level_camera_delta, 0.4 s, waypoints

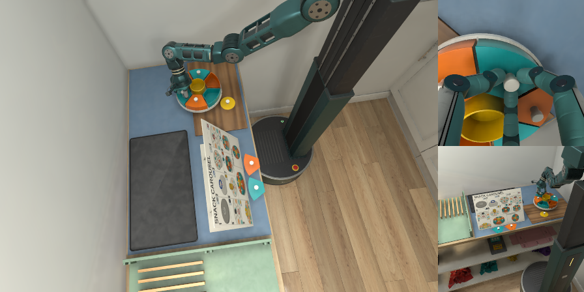R -246 1017 699, -12 99 9, -43 -14 89, 19, tips 0 -17 152, 15 9 153, -16 9 152. Base. Camera 1117, -6 93 37, 100 6 0

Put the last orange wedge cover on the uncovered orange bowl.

R509480487500502507509t500495500i504502500m496502500 B500500500
